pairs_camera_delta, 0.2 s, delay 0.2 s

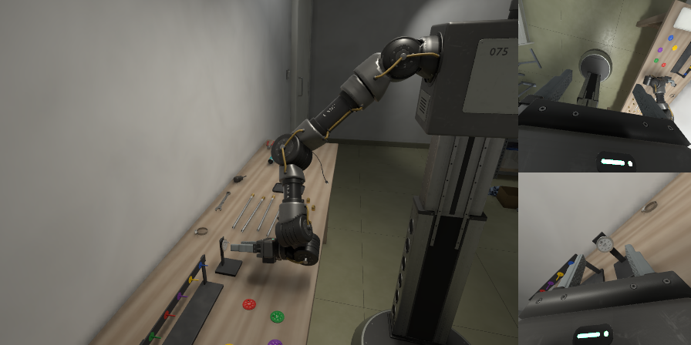R -59 228 928, -95 4 32, 32 12 94, 72. L 467 -141 394, 3 92 40, -96 -9 27, 110. Camera 675, -3 -92 -40

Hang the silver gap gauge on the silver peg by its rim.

R: position x=+25 y=-2 z=-8 rotation rx=+0.0 ry=-0.1 rz=+0.1 grip=+3 | L: position x=+0 y=+0 z=+0
